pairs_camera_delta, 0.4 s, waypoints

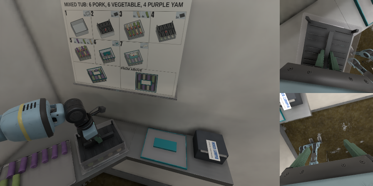R 410 264 261, 0 82 57, 97 14 -20, 110. L -193 215 607, 22 72 66, 50 50 -71, 16. Base. Head 14 35. Camera 1389, 0 -82 -57

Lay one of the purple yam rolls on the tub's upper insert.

R: position x=+0 y=+0 z=+0 | L: position x=+0 y=-2 z=-2 grip=+13 | base forward=+0 left=+0 turn_left=+0.0
